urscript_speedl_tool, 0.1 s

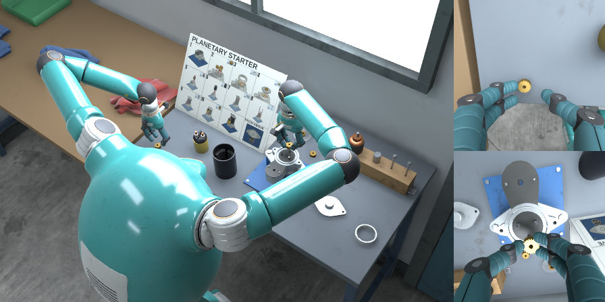R 103 1316 1083, 0 100 -1, -72 0 70, 12, tips 0 -15 145, 12 13 147, -12 15 147. L -358 1417 1218, -1 100 1, 78 1 -63, 32, tips 0 25 146, 12 -24 146, -12 -24 146. Base. Camera 1465, -6 78 63, 100 8 0

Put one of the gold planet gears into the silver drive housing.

speedl(in_tool([-0.001, -0.007, 0.013, 0.00, 0.00, 0.00]), a=5) # right
rq_move(254) # right
set_thumb([0.000, 0.000, 0.000]) # right
set_index([0.000, 0.000, 0.000]) # right
set_middle([0.000, 0.000, 0.000]) # right
speedl(in_tool([0.000, 0.000, 0.000, 0.00, 0.00, 0.00]), a=5) # left
rq_move(191) # left
set_thumb([0.000, 0.000, 0.000]) # left
set_index([0.000, 0.000, 0.000]) # left
set_middle([0.000, 0.000, 0.000]) # left
set_base([0.000, 0.000, 0.00])
